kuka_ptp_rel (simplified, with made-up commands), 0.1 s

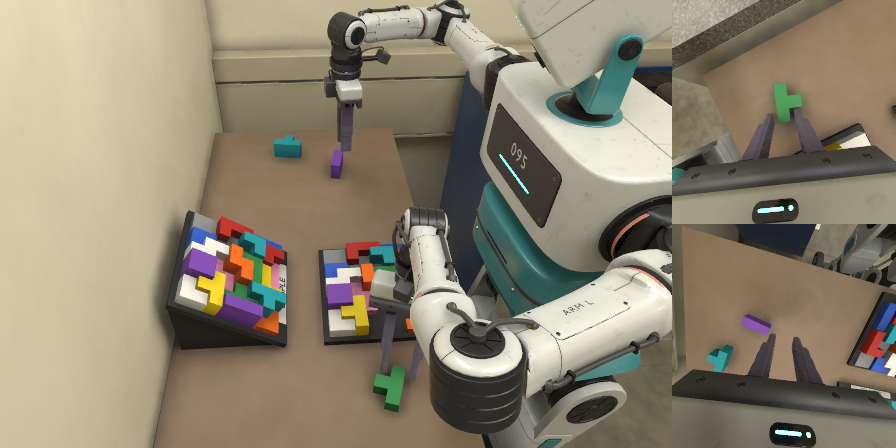R joints 83 91 -72 121 96 -99 30, 330 -419 138, 0 0 -100, 0 100 0, 31. L joints 93 20 -107 124 80 -94 -10, 334 122 32, 14 30 -94, 91 -41 0, 38. Torso joints 380. Base. Camera 526 560 778, -13 -73 -67, -99 17 1

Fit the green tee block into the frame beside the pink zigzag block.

L: GRIP(14.4)
